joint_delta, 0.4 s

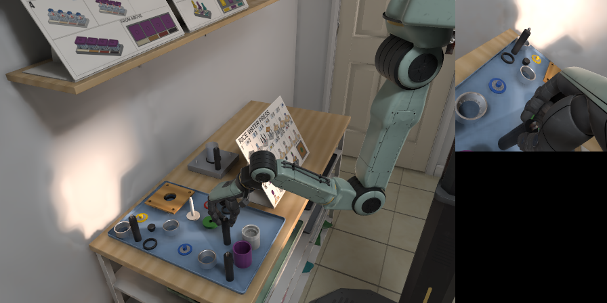R joints -44 1 121 -21 -91 30, 453 282 110, 0 0 -100, 99 14 0, 17, tips 19 38 149, 30 73 150, 8 75 150, -13 49 73. Torso joints 680. Base. Camera -70 902 877, 53 -66 -53, -80 -59 -6

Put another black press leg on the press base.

R500506509500485495485t501509498i500496499m500494498r500502496 B500500500
